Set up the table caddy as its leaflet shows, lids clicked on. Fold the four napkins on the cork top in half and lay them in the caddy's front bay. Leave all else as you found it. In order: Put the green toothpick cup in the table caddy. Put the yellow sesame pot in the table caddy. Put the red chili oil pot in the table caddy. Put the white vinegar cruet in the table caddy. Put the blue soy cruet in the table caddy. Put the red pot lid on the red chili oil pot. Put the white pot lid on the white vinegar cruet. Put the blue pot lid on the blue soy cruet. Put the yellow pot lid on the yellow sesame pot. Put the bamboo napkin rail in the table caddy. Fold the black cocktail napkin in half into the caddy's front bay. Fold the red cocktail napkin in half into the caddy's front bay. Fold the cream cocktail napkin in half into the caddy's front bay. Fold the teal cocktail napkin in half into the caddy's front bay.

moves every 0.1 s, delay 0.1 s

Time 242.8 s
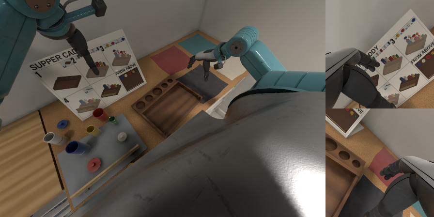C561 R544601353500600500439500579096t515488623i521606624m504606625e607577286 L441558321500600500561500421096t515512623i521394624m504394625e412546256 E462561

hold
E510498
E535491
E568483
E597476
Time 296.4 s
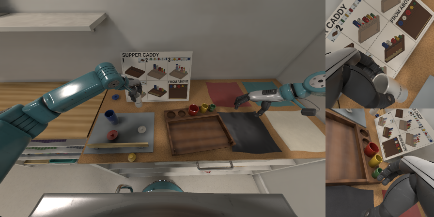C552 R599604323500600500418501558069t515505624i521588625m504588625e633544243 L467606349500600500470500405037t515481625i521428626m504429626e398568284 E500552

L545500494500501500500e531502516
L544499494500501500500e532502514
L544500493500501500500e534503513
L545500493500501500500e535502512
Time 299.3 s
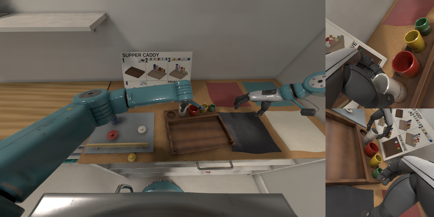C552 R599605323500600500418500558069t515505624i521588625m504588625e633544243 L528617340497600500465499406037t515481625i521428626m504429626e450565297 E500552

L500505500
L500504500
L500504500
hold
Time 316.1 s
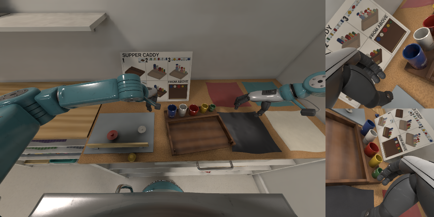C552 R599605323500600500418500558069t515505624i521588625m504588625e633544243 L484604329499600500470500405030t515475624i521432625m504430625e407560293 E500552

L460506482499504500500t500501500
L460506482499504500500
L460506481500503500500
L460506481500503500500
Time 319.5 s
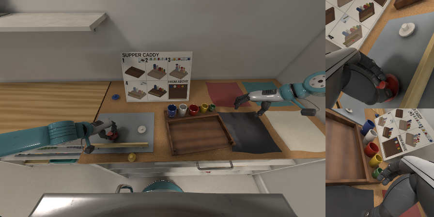C552 R599605323500600500418500558069t515505624i521588625m504588625e633544243 L433632307500600500457500410017t515470625i521438625m504438625e367554247 E500552

Lt500494500i500505500m500505500
Lt500493499i500501500m500505500
Lt500492499m500505500
Lt500493498i500505498m500501499
Lt501486495i499511496m500503497
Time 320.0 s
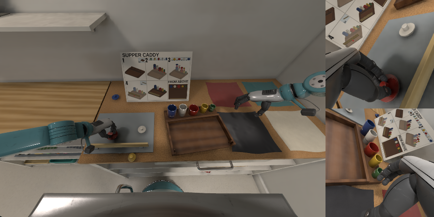C552 R599605323500600500418500558069t515505624i521588625m504588625e633544243 L433632307500600500457500410009t515466625i521440626m504443626e367554247 E500552

Lt502480492i499515495m500506496
Lt502479492
Lt501486495i499510496m501504498
hold
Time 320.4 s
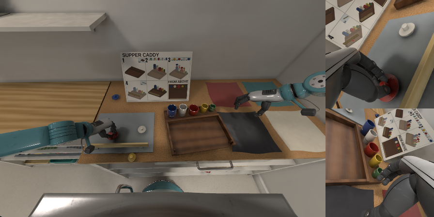C552 R599605323500600500418500558069t515505624i521588625m504588625e633544243 L433632307500600500457500410007t515465624i521442625m504443625e367554247 E500552

hold
L500496500
L500490500
L500482500
L500476500
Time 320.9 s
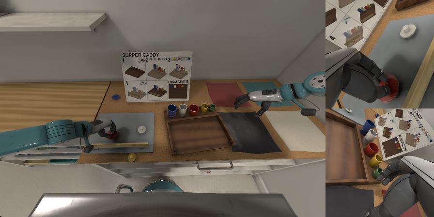C552 R599605323500600500418500558069t515505624i521588625m504588625e633544243 L433629307500600500457500410007t515465624i521442625m504443625e367553247 E500552

L501469501t502485495m500505498
L502463501t502483494i499512496
L508460503t502481493i499513495m500506497
L516462505t502480492i499514495
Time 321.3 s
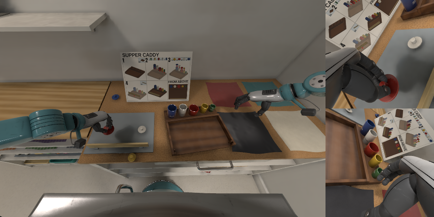C552 R599605323500600500418500558069t515505624i521588625m504588625e633544243 L434615307500600500457500410007t515465624i521442625m504443625e366549245 E500552

L528472509t502480493
L537484512
L543493514
L544497515e526514548
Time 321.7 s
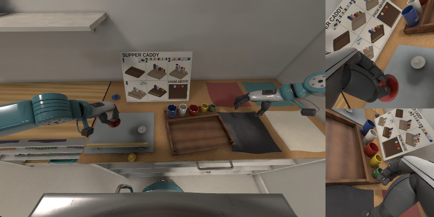C552 R599605323500600500418501558069t515505624i521588625m504588625e633544243 L449605312500600500457500410007t515464624i520442625m504443625e372552260 E500552

L544499514
L544498514
L544499514
L544499514t501486495i500510496m500504498
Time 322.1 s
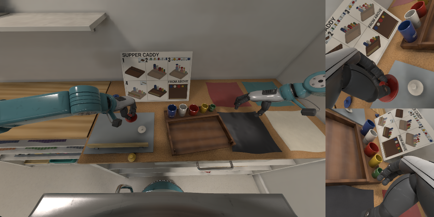C552 R599605323500600500418501558069t515505624i521588625m504588625e633544243 L465604317499600500457499410007t515464624i520442625m504443625e382556274 E500552

L544499513
L544499513e541504529
L544499514t502484494i499511496m501505498e542501526
L544498514t502485495
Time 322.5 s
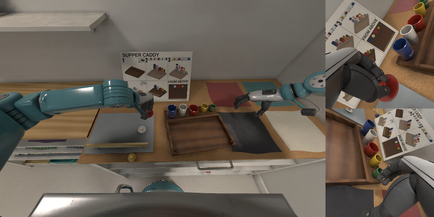C552 R599605323500600500418501558069t515505624i521588625m504588625e633544243 L486604324499600500457499410007t515464624i521442625m504443625e403560291 E500552

L544499514t502483494i499512496
L544499514t502481493i499513495m501506497
L544498514t502480493i499514495
L544498514e543497511
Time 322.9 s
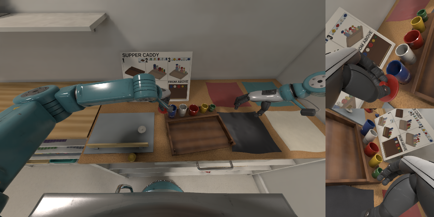C552 R599605323500600499418501558069t515505624i521588625m504588625e633544243 L503604329499600499457499410007t515464624i521442625m504443625e417561296 E500552

L544498514e544495509
L544499513e544496506
L544499513e545496502
L544499514e545493500
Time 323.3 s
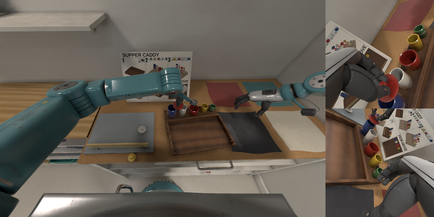C552 R599605323500600500418501558069t515505624i521588625m504588625e633544243 L522603335499600499457499410007t515464624i521442626m504443625e437559300 E500552

L544500514e546485498
L541503514e545487495
L533510511e537497492
L522521507
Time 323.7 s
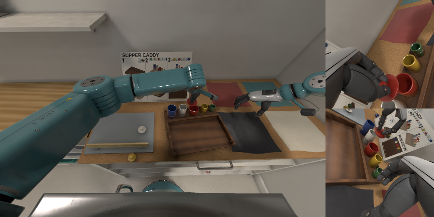C552 R599605323500600500418501558069t515505624i521588625m504588625e633544243 L541605341499600499457499410007t515464624i521442626m504443625e460555298 E500552

L511525504
L503523502
L500516501t502483494i499512495m500506498
L499511500t501486495i499510496m500505498
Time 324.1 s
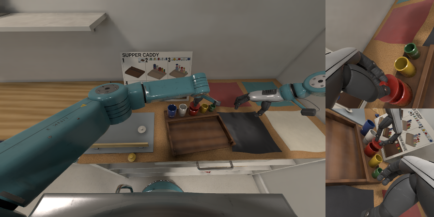C552 R599605323500600500418500558069t515505624i521588625m504588625e633544243 L544613342499600500457499410007t515464624i521442626m504443625e465558296 E500552

L500505500
hold
L500500500
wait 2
L500500500500500498500
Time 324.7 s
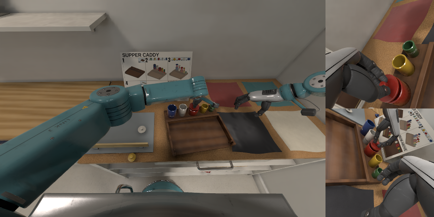C552 R599605323500600500418500558069t515505624i521588625m504588625e633544243 L544615342500600500457500410007t515465624i521442625m504443625e465560295 E500552

L500501499501500497500
L499502499
L499502500
L500502500
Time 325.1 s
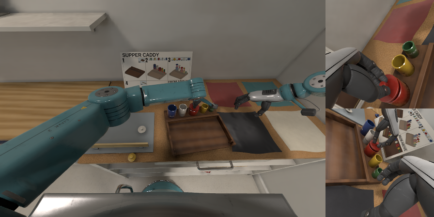C552 R599605323500600500418500558069t515505624i521588625m504588625e633544243 L544616342502600501457502410007t515465624i521442625m504443625e463561295 E500552

L500503500
L500503500
L500503500
L500503500
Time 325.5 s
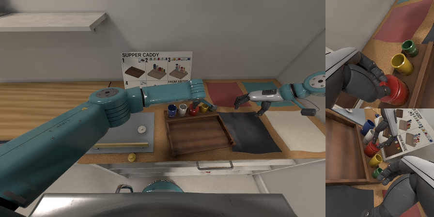C552 R599605323500600500418500558069t515505624i521588625m504588625e633544243 L544617342502600501457502410007t515465624i521442625m504443625e463562295 E500552

L500502500
L500501500
hold
hold
L500501500
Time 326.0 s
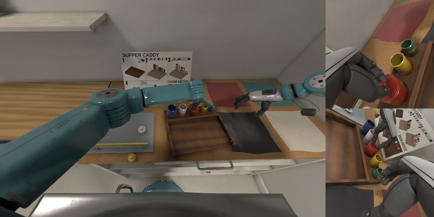C552 R599605323500600500418500558069t515505624i521588625m504588625e633544243 L544618342502600501457502410007t515465624i521442625m504443625e463562295 E500552

L500502500
L500503500
L500504500t502484495i499511496
L500505500t503482493i499512495m500506497
L500506500t503480493i499514495
hold
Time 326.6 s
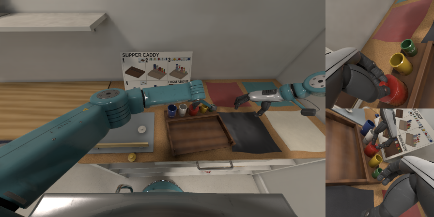C552 R599605323500600500418500558069t515505624i521588625m504588625e633544243 L544618342502600501457502410007t515465624i521443625m504443625e464562295 E500552

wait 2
L499504500
L499502500
L499500501
L500500500
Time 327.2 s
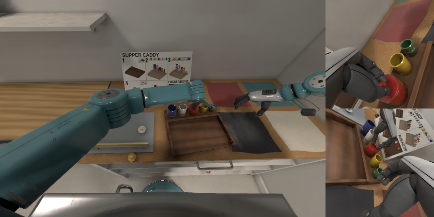C552 R599605323500600500418500558069t515505624i521588625m504588625e633544243 L544618342502600501457502410006t515464624i521443626m504443625e463562295 E500552

L500499500
L500498500t502486496i500510496m501504499
hold
hold
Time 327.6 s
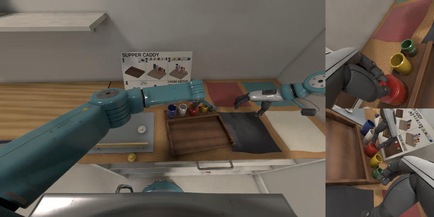C552 R599605323500600500418500558069t515505624i521588625m504588625e633544243 L544618342502600501457502410007t515464625i521443626m504443625e463562295 E500552

hold
L500498500
L500496500
L500495500
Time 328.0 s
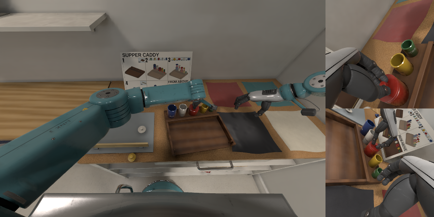C552 R599605323500600500418500558069t515505624i521588625m504588625e633544243 L544617342502600501457502410007t515465625i522443625m504443625e463562295 E500552

L500495500
hold
Lt502484494i498511496m500505497
L500501500t502482493i498512495m500506497
